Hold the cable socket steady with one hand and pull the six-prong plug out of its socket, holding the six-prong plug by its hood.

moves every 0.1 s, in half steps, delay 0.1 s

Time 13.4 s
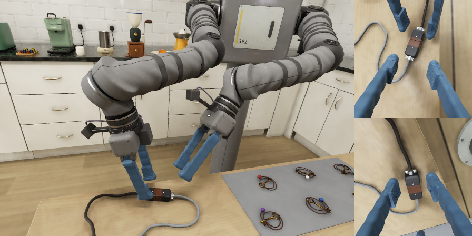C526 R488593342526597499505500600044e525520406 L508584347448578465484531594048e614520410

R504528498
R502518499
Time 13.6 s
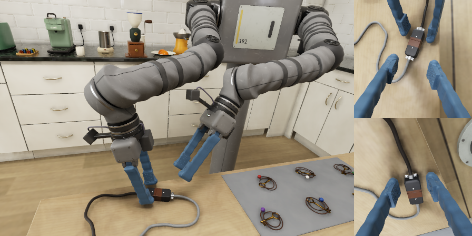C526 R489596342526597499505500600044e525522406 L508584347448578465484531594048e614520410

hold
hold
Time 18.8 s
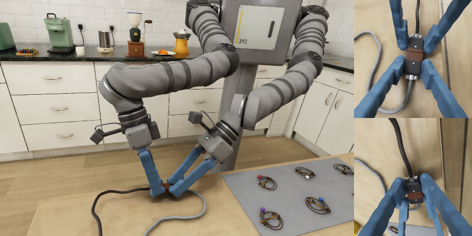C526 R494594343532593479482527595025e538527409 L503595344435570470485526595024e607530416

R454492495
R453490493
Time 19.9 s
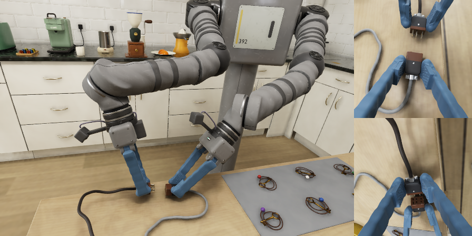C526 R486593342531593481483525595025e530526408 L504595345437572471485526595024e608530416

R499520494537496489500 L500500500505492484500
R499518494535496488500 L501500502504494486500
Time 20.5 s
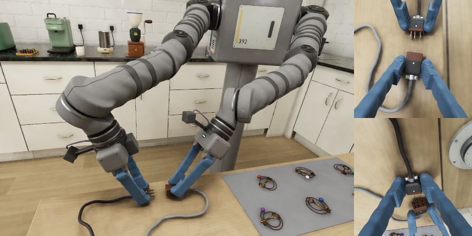C526 R486597341538592504482503598025e502520409 L504596345444578470483524596024e602525417

R500500500500500500500
hold
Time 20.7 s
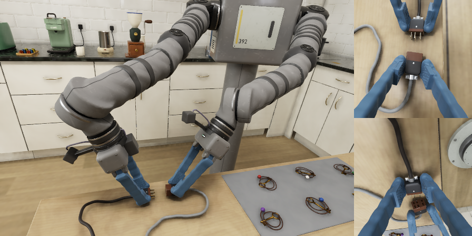C526 R486597341539592505482502598024e499520409 L504595345445578471483524596024e601525418

hold
hold
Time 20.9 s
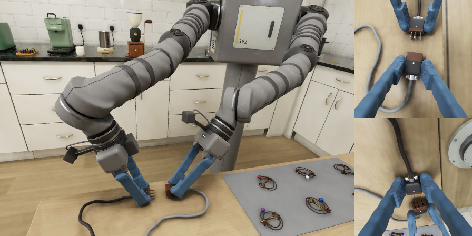C526 R486597341539592505482503598025e500520409 L504595345445578471483524596024e601525418

R500500500500500500519 L500500500500500500510
hold
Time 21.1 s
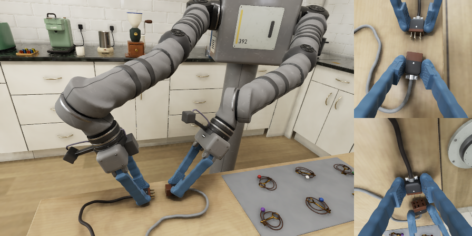C526 R486597341539592505482502598025e500520409 L504595345445578471483524596024e601525418

hold
hold
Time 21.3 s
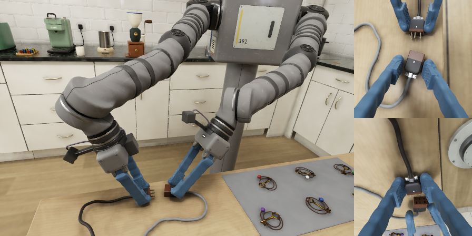C526 R486597341539592505482502598025e500520409 L504595345445578470483524596034e601525418

hold
hold
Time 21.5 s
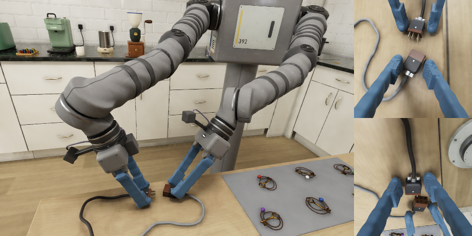C526 R486597341539592505482503598043e500520409 L504595345445578470483524596034e601525418

R500498500500500500504 L501498502500500500514
R496480500 L506482503
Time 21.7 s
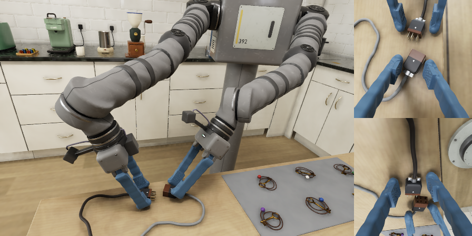C526 R486597341539592505482503598047e500520409 L504595344445578470483525595038e601525418

R491456500 L514462513
R481420499 L528424514
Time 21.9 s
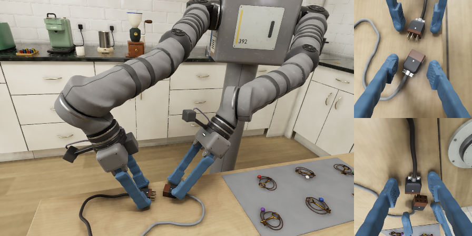C526 R486597341539592505482502598048e500519409 L504595345445578471483524596048e603525417

R476390502 L539396522
R473382501 L543388525
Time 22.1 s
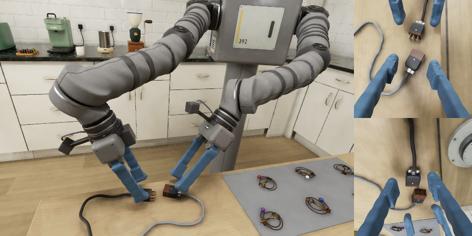C526 R484589340539592504482503598048e502517408 L507588346445578470483525595048e609524413

R476394502 L540400524
R483430502 L526430515
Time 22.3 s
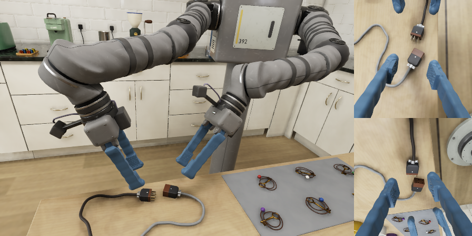C526 R482582340539592504482503598048e504512406 L509581347445578470483525595048e617519408

R492462502 L514462509
hold
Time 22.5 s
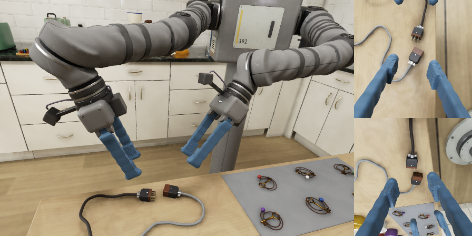C526 R481574340538592504482503598048e504508406 L512574349445578470483525595048e622515406

hold
hold
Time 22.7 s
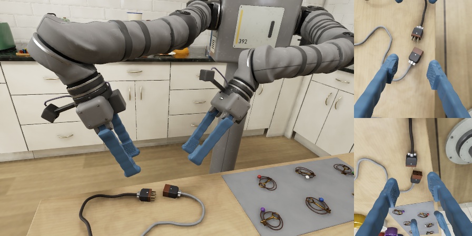C526 R480573341539592505482503598048e503507406 L513572349445578470483525595048e623514405

hold
hold
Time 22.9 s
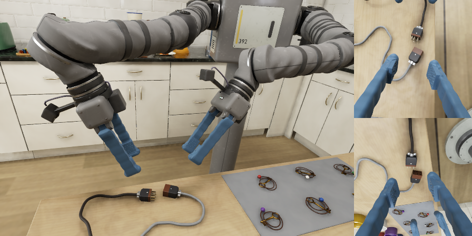C526 R480573341539592505482503598048e503507406 L513572349445578470483524596048e623514405

hold
hold
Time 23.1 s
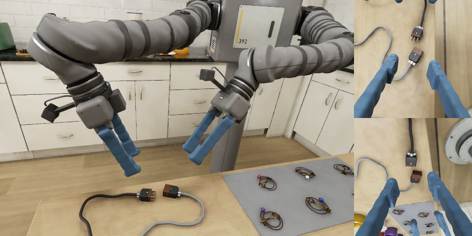C526 R480573341539592505482502598048e503507406 L513572349445578470483524596048e623514405

hold
hold
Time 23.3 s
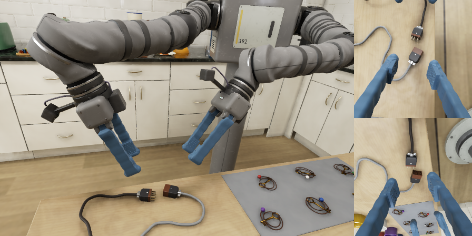C526 R480573341539592505482503598048e503507406 L513572349445578470483524596048e623514405

hold
hold
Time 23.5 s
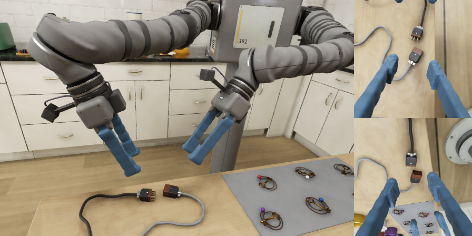C526 R480573341539592505482503598048e503507406 L513572349445578470483524596048e623514405

done
